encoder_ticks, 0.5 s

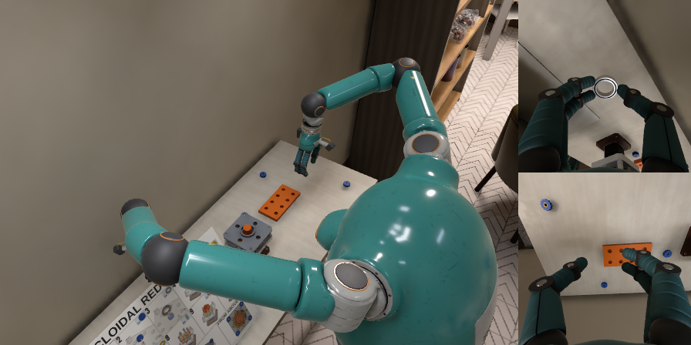R joints 86 82 -72 124 96 -82 -28, 383 -260 162, 1 0 -100, 1 100 0, 49, tips 0 -34 145, 12 33 147, -12 33 147. L joints 107 55 -117 75 -63 61 -11, 559 278 86, -1 1 -100, 75 -66 -1, 30, tips 0 26 146, 12 -21 147, -12 -21 147. Torso joints 472. Base. Camera -83 642 1082, 43 -59 -69, -82 -58 -2
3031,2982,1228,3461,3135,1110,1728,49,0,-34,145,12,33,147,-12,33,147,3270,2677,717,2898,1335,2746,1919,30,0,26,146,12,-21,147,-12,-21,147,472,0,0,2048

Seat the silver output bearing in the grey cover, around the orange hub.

3029,2981,1227,3460,3134,1111,1727,49,0,-34,145,12,33,147,-12,33,147,3354,2619,769,3006,1317,2791,1885,15,0,22,145,12,-17,146,-12,-17,145,473,0,0,2048
